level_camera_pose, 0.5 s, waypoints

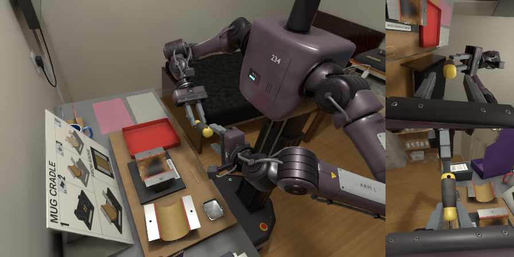R 56 482 570, 35 51 -78, -91 -1 -41, 26. L 100 455 473, -38 34 86, -18 -94 30, 55. Base. Camera 735, 5 67 74, 100 -8 0
R514621392535551422409499459026 L525614368462534586482406530055 B500500500

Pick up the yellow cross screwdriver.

R514621393535551422409499459000 L521617376462534586483406529055
